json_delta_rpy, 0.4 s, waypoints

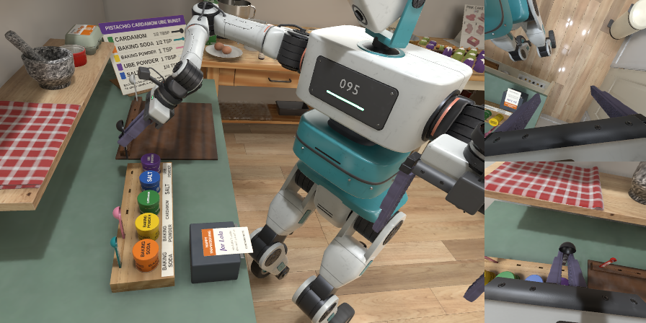R 499 -409 160, 58 -34 -75, -50 -86 0, 13. L 348 301 331, 0 0 -100, 0 100 0, 128. Base. Camera 757 314 684, -56 -56 -62, -76 64 11

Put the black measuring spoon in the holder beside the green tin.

{"right": {"position": {"x": 63.7, "y": 123.2, "z": -9.3}, "rotation": {"roll": -0.3, "pitch": -0.5, "yaw": 0.9}, "grip": 0.00}, "left": {"position": {"x": 0.1, "y": 0.2, "z": -0.1}, "rotation": {"roll": -0.1, "pitch": 0.0, "yaw": 0.0}}}
